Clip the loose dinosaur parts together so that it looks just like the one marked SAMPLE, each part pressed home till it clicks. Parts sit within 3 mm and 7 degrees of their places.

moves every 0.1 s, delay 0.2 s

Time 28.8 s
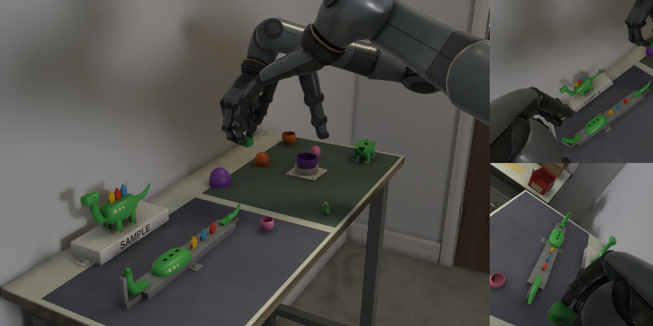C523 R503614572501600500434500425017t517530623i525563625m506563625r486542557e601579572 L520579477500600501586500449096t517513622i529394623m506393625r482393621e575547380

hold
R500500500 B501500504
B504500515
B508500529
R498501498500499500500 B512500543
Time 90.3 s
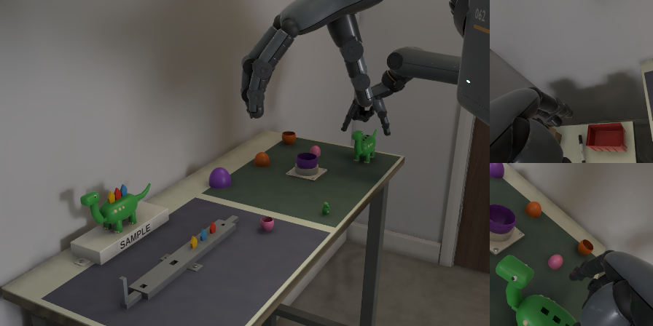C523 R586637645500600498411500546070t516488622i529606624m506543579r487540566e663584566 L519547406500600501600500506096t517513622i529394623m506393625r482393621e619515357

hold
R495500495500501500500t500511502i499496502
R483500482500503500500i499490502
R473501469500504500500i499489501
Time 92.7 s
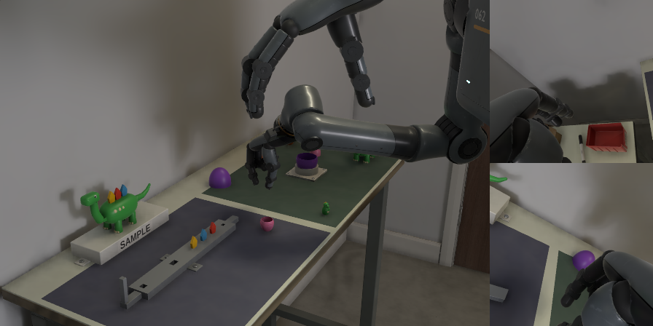C523 R509639559499600500438499579009t517528624i525564625m506544575r487540566e610612551 L519547406500600501600500506096t517513622i529394623m506393625r482393621e619515357

R464501458499505500500e453495490
R465501458499505500500e452491492
R467502460500505500500e454488491
R471504466500504500500e460487491
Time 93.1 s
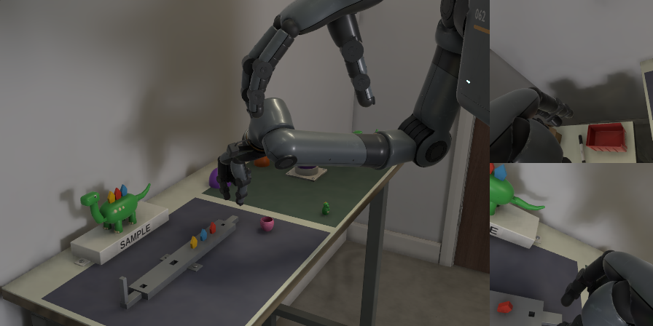C523 R493640541499600500445499584009t517528624i525564625m506544575r487540566e589610547 L519547406500600501600500506096t517513622i529394623m506393625r482393621e619515357

R480509477500503500500e475490491
R489510487
R496506494
R500501499499500501500
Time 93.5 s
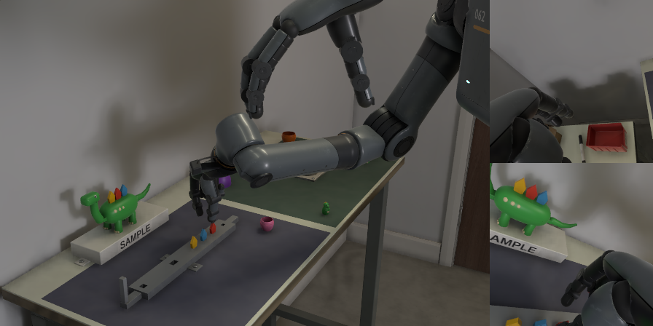C523 R481643528500600501451499587009t517528624i525564625m506544575r487540566e576606543 L518547406500600501600500506096t517513622i529394623m506393625r482393621e619515357

hold
hold
hold
R500507500500501500500e499499505
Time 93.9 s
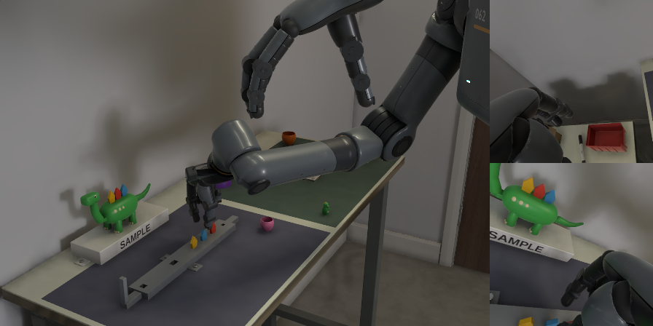C523 R481643527499600500451499587009t517528624i525564625m506544575r487540566e576606543 L519547406500600501600500506096t517513622i529394623m506393625r482393621e619515357

R501514500e498498509
R501514501500501501500e499499506
R501510500
R501508500
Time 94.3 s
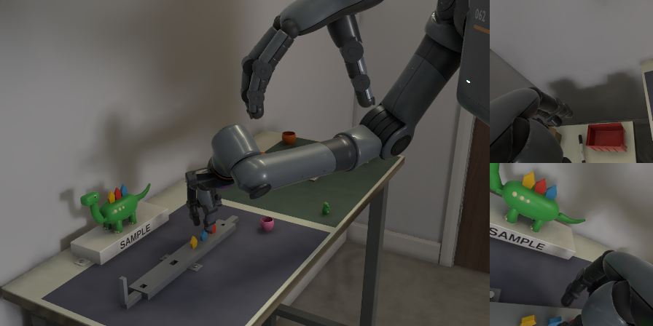C523 R481647527499600501452499588009t517528624i525564625m506544575r487540566e576605545 L519547406500600501600500506096t517513622i529394623m506393625r482393621e619515357

R500506500
hold
hold
hold
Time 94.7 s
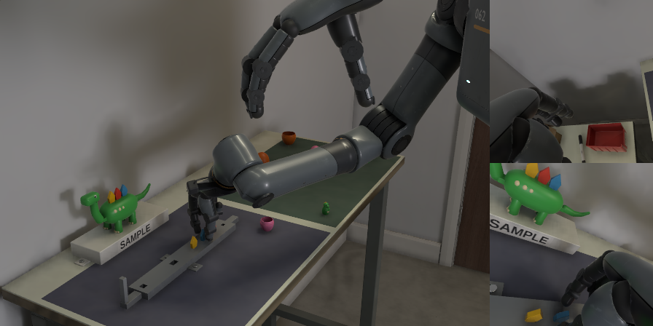C523 R481651528498600500452499588009t517528624i525564625m506544575r487540566e576606545 L519547406500600501600500506096t517513622i529394623m506393625r482393621e619515357

hold
hold
hold
R500499500
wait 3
Rt500507500i500494500
hold
Rt500507500i500493500
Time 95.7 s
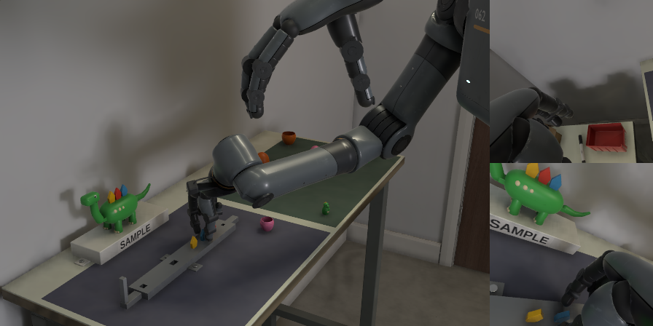C523 R481650527498600500452499588009t517528624i525564625m506544575r487540566e576605545 L519547406500600501600500506096t517513622i529394623m506393625r482393621e619515357

Rt500506499i500493499
Rt500506500i500494500
Rt500505500i500494500
R500499500t500502499i500497499
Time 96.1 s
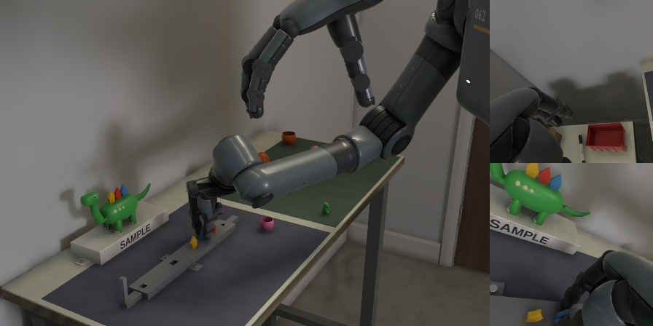C523 R481650527498600500452499588000t517536624i524556625m506544575r487540566e576605545 L519547406500600501600500506096t517513622i529394623m506393625r482393621e619515357

R500498500t501506497i500493496m500500498r500500498
R500495500t501508497i499492496m500500497r500500497
R500493500t501510497i499492497
R500489501i499491497m500500497r500500497
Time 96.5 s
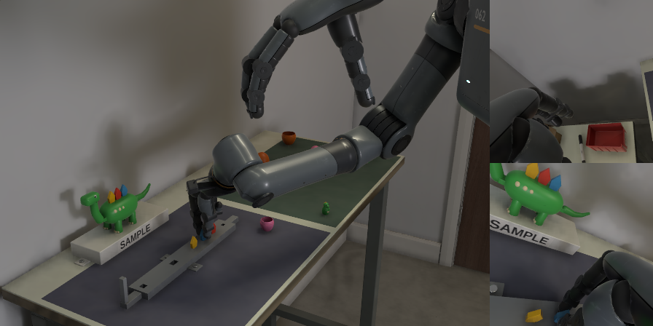C523 R481650527498600500452499588000t516537624i524554625m506544574r487540566e576605545 L519547406500600501600500506096t517513622i529394623m506393625r482393621e619515357

R500483501t502508498m500500497r500500497
R500473500m500500497
R500461501m500500497r500500497
R505456508e495497508
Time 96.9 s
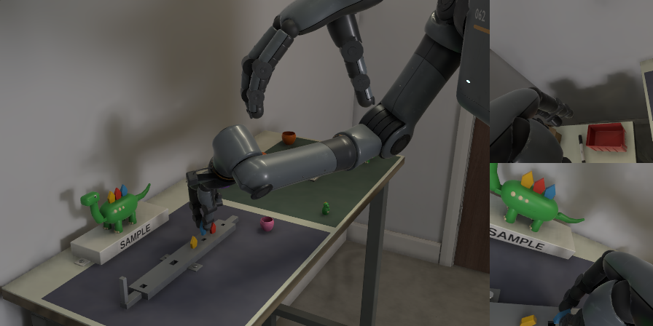C523 R481643528498600500452499588000t516538624i524554625m506544570r487540562e575605545 L519547406500600501600500506096t517513622i529394623m506393625r482393621e619515357

R514460518m500500497r500501497e503499515
R524473529e516503520
R531487537499500499500m500500497r500501498e528506525
R534497541e535507528
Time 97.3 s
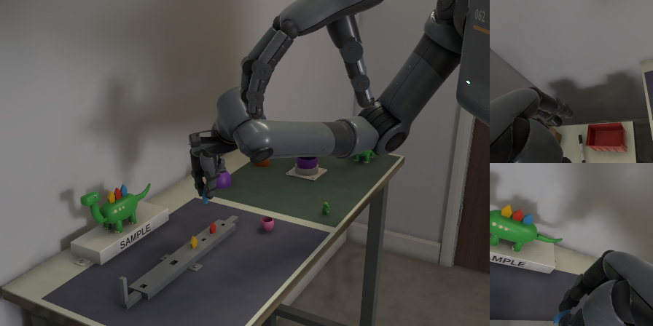C523 R485625533498600500452499588000t516538624i524554625m506544567r487541559e578605551 L518547406500600501600500506096t517513622i529394623m506393625r482393621e619515357

R534500541
R535500541t503509498m500501499r500501499
R535500541
R534501541
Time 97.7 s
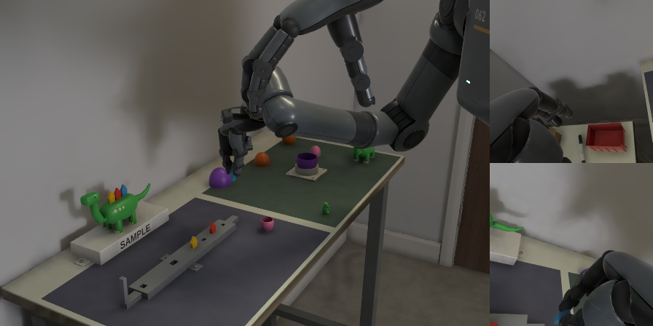C523 R501624550498600499451500587000t516538624i524554625m506544564r487542557e595607563 L519547406500600501600500506096t517513622i529394623m506393625r482393621e619515357

R534501541500499500500
R535500541e546489520
R535500541
R535500542
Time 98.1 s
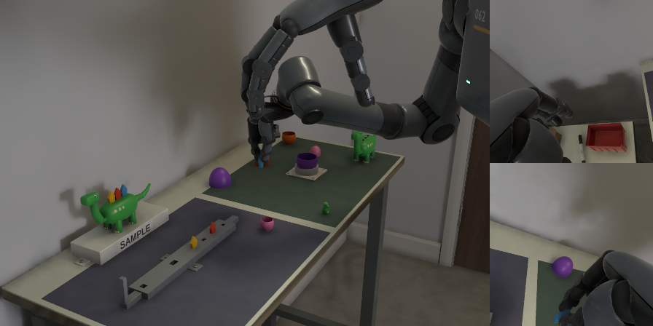C523 R516624568498600499450500587000t516538624i524554625m506545564r486542557e615605571 L519547406500600501600500506096t517513622i529394623m506393625r482393621e619515357

R535500541501500499500
R535500541
R535500541
R536500541500500500500
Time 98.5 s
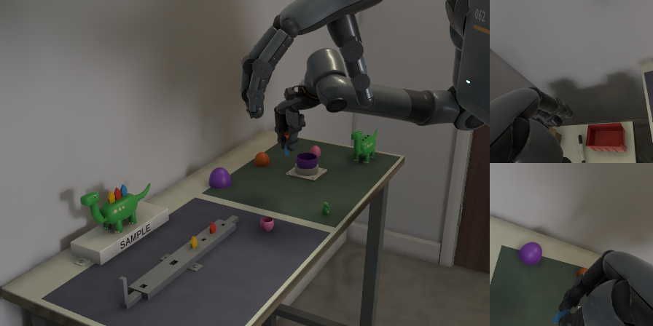C523 R532624586499600500450500586000t516538624i524554625m506545564r486542557e636598574 L519547406500600501600500506096t517513622i529394623m506393625r482393621e619515357

R536500541
R535500541500499500500e536478494
R535500541e533478494
R536500541e529480492
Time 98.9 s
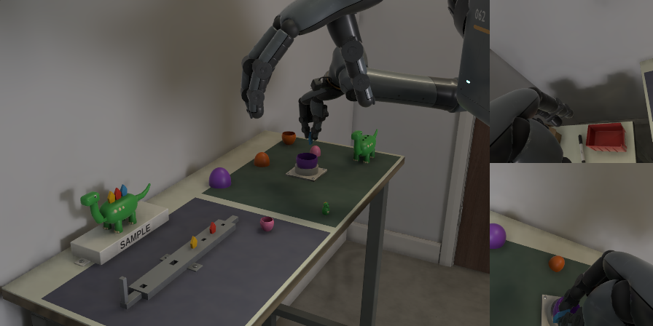C523 R547624603499600499449500586000t516538624i524554625m506545564r486542557e653589572 L519547406500600501600500506096t517513622i529394623m506393625r482393621e619515357

R536500540e525482492
R536499540501500500500e518490488
R535500540e510500484
R535500539500499500500e504506484
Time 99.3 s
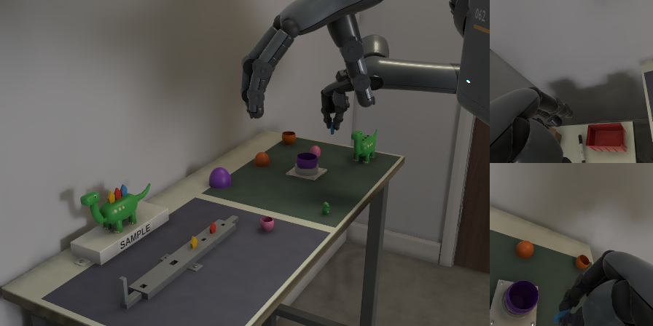C523 R563624621499600499448500585000t516538624i524554625m506545564r486542557e663582568 L519547406500600501600500506096t517513622i529394623m506393625r482393621e619515357

R535500540e500509487
R534503539e498507493
R533506537e501499500
R526511529t504509497e502496503
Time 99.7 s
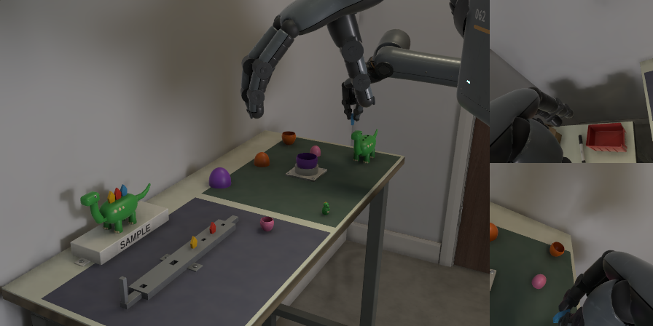C523 R579624639498600499447500585000t516538624i524554625m506545564r486542557e664584563 L519547406500600501600500506096t517513622i529394623m506393625r482393621e619515357

R515517516e500499501
R506515506e498503499
R501507501e498503499
Re499501500
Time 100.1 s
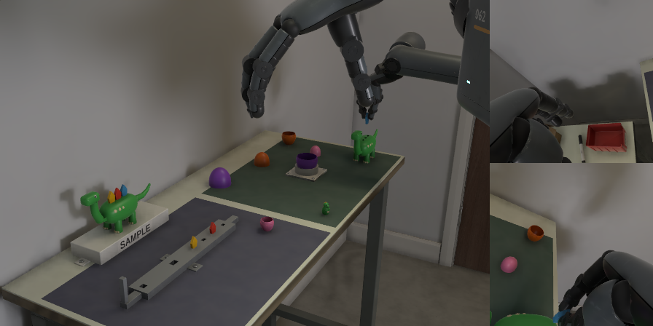C523 R588629650498600499447500585000t517538624i524554625m506545564r486542557e664584563 L519547407500600501600500506096t517513622i529394623m506393625r482393621e619515357

hold
R501500500500499500500
hold
R500500500
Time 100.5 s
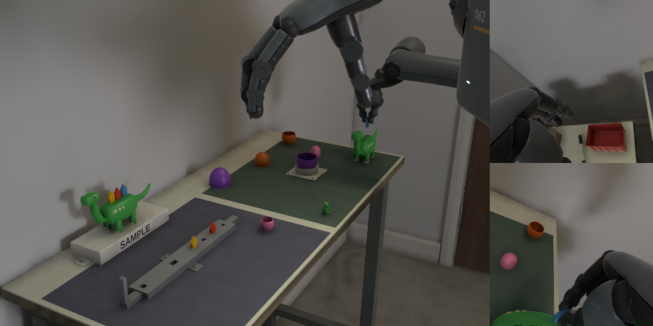C523 R588630650498600499447500585000t517538624i524554625m506545564r486542557e664584563 L519547406500600501600500506096t517513622i529394623m506393625r482393621e619515357

R500503499500500501500
R502508497501500503500
R503510497502500503500
R502509499
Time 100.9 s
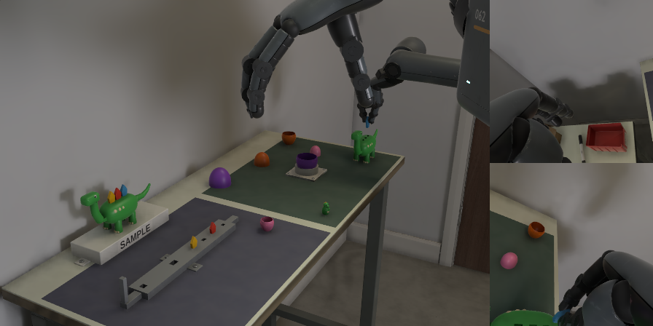C523 R588631650497600499446499584000t517538624i524554625m506545564r486542557e665585561 L519547406500600501600500506096t517513622i529394623m506393625r482393621e619515357

R500506500
R500504500
R500503500
R500502500
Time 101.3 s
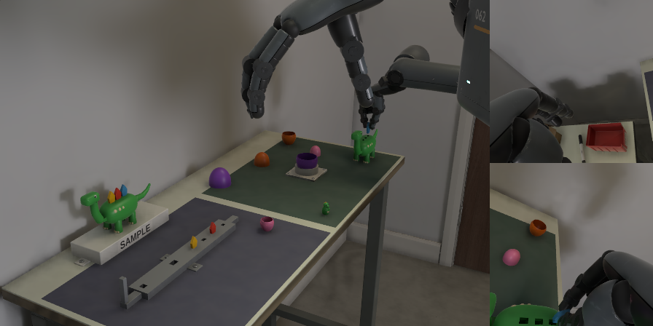C523 R589635649495600501446496584000t517538624i524554625m506545564r486542557e664586560 L519547406500600501600500506096t517513622i529394623m506393625r482393621e619515357

R500501500
hold
hold
R500501500
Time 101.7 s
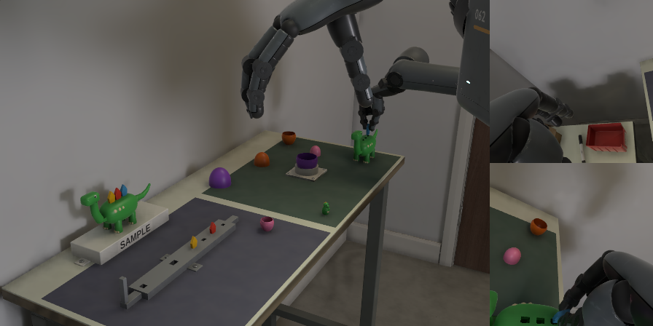C523 R589636649495600501446496584000t517538624i524554625m506545564r486542557e664586560 L519547406500600501600500506096t517513622i529394623m506393625r482393621e619515357

R500502500501500501500
hold
R500501499
hold
R500501500
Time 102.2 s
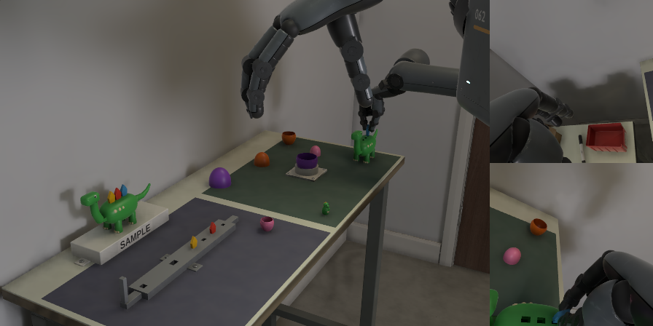C523 R589636649494600502446495584000t517538624i524554625m506545564r486542557e664587559 L519547406500600501600500506096t517513622i529394623m506393625r482393621e619515357

R500502500
R500502500
R500502500
R500502500
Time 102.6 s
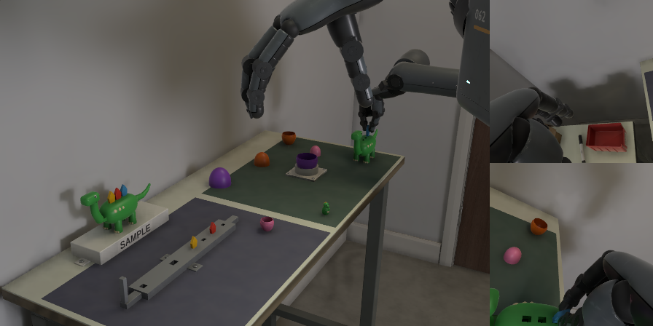C523 R589637649494600502446495584000t517538624i524554625m506545564r486542557e664587559 L519547406500600501600500506096t517513622i529394623m506393625r482393621e619515357

R500502500
R500502500
hold
hold
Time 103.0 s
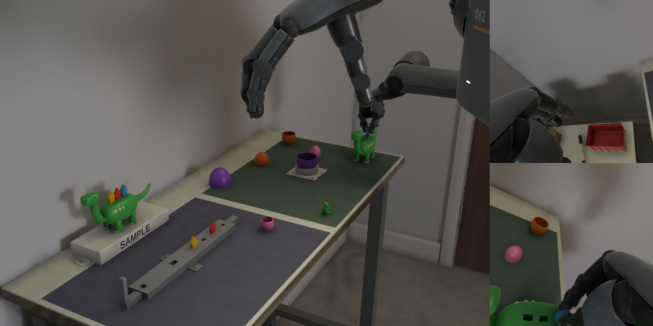C523 R589638649494600502446495584000t517538624i524554625m506545564r486542557e664587559 L519547406500600501600500506096t517513622i529394623m506393625r482393621e619515357

Rt501506498i499493498
Rt501502499i500498499
Rt500499500i500501500
Rt500499500
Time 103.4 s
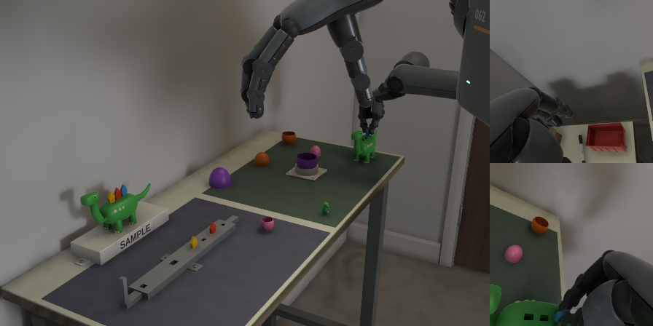C523 R589638649494600502446495584000t517538624i524555625m506545564r486542557e664587559 L519547406500600501600500506096t517513622i529394623m506393625r482393621e619515357

Rt500498500i500502500
Rt500498500i500502500
Rt501494500i501506500m500500502r500499502
Rt501492500i501508500m500499506r500499505
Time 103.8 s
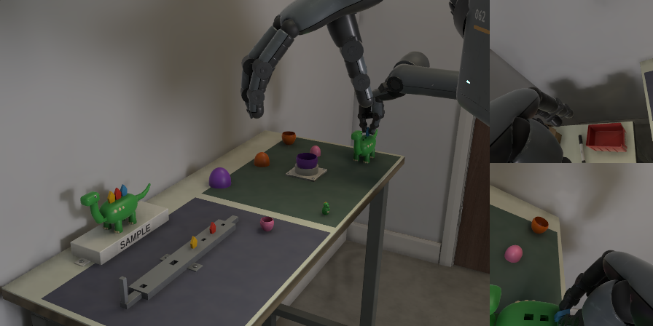C523 R589638649494600502446495584000t517536624i524556625m506545564r486542557e664587559 L519547406500600501600500506096t517513622i529394623m506393625r482393621e619515357

Rt500494500m500500506r500499505
Rm500500506r500499506
Ri500501500m500500506r500499505
Rr500499504
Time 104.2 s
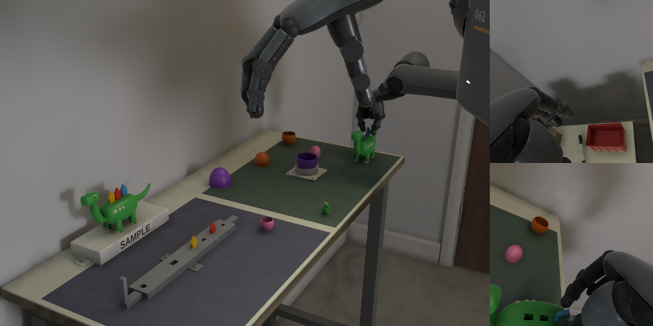C523 R589638649494600502446495584009t517529624i525564625m506544569r487541561e664587559 L519547406500600501600500506096t517513622i529394623m506393625r482393621e619515357

Rr500500503
hold
Rr500500501
hold
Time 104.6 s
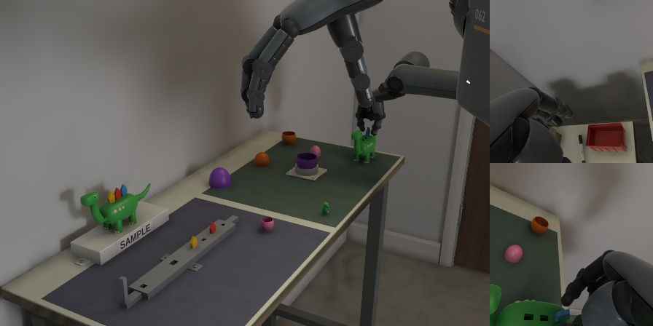C523 R589638649494600502446495584009t517528624i525564625m506544574r487540567e664587559 L519547406500600501600500506096t517513622i529394623m506393625r482393621e619515357

hold
R500495500
R500489500
R500485500
R499483499
R492478492
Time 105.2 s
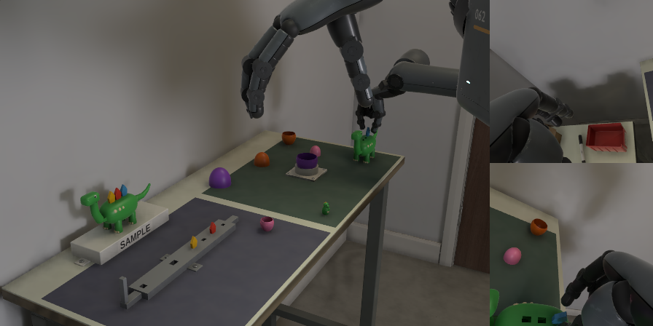C523 R589635649494600502446495584009t517528624i525564625m506544574r487540567e665586559 L519547406500600501600500506096t517513622i529394623m506393625r482393621e619515357

R483475483
R473484472499500499500
R466494463
R463499460
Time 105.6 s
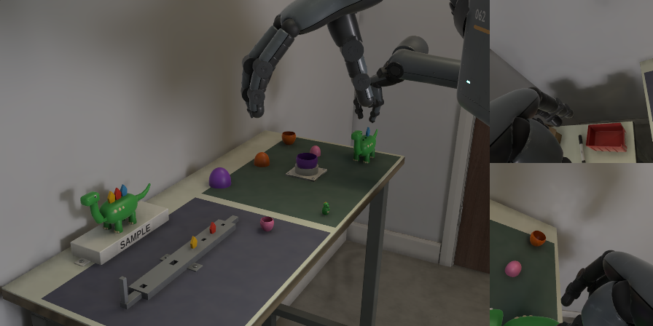C523 R584625644494600502446495584009t517528624i525564625m506544574r487540567e665586559 L519547406500600501600500506096t517513622i529394623m506393625r482393621e619515357

R462500460
R463500460500501499500
R463500459
R463500459
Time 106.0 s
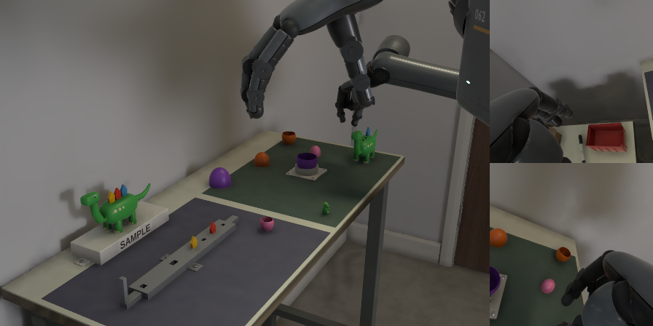C523 R567625626495600501447496585009t517528624i525564625m506544574r487540567e658594556 L519547406500600501600500506096t517513622i529394623m506393625r482393621e619515357

R463500459
R463501460499500499500e475514503
R463500460e472514505
R463500459e469515502
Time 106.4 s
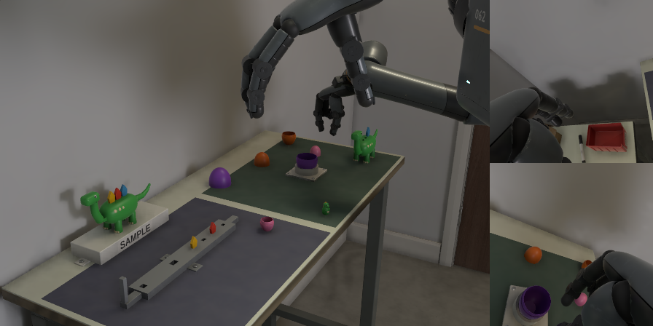C523 R551625608496600502448497585009t517528624i525564625m506544574r487540567e648601556 L519547406500600501600500506096t517513622i529394623m506393625r482393621e619515357

R463501459e466515500
R463500458e463514499
R463500458499500499500e461513496
R463500459e459511494
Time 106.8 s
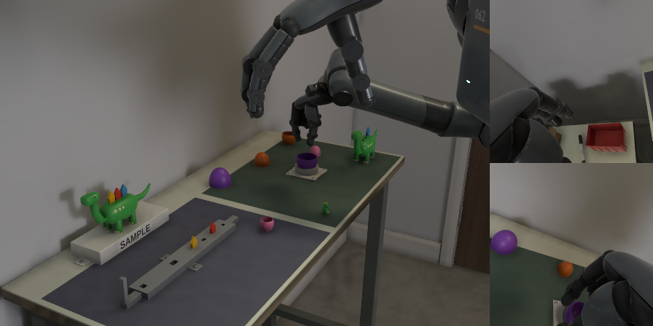C523 R535625590497600501448497585009t517528624i525564625m506544574r487540567e633607556 L519547406500600501600500506096t517513622i529394623m506393625r482393621e619515357

R463500459e459509492
R464500458e458508489
R464500459500501500500e459506487
R464500459e458502488
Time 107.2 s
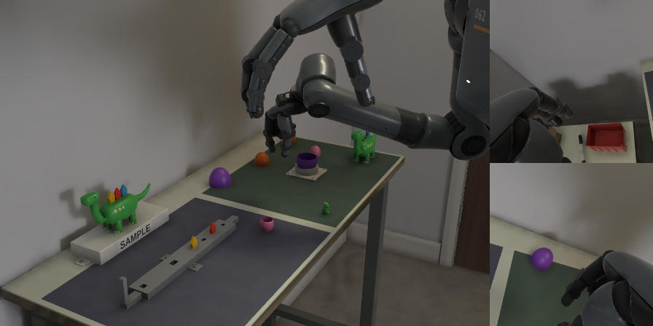C523 R519625572498600501448498586009t517528624i525564625m506544574r487540567e614612553 L519547406500600501600500506096t517513622i529394623m506393625r482393621e619515357

R464500458499500499500e458497496
R464500459e458495495
R464500460e459494488
R465505459e461492491
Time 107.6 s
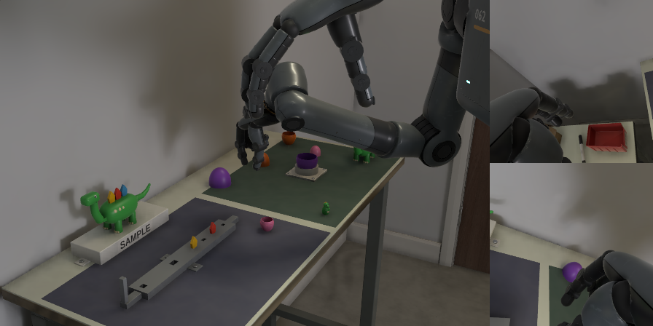C523 R502625554499600501450499586009t517528624i525564625m506544574r487540567e595611549 L519547406500600501600500506096t517513622i529394623m506393625r482393621e619515357

R468512462e467491491
R477526473500500500500e481494494
R488539485e494497502
R496537495e501500506
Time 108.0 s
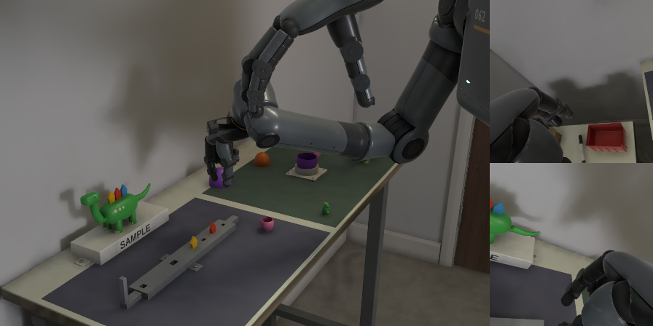C523 R487629537500600501450499587009t517528624i525564625m506544574r487540567e581608545 L519547406500600501600500506096t517513622i529394623m506393625r482393621e619515357

R500528500
R501516501
hold
hold
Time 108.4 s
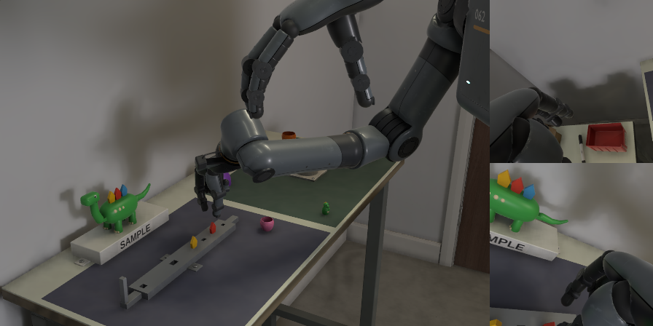C523 R485643535500600501450499587009t517528624i525564625m506544574r487540567e582608546 L519547407500600501600500506096t517513622i529394623m506393625r482393621e619515357

hold
R501506500499500500500
R502513500
R502514500
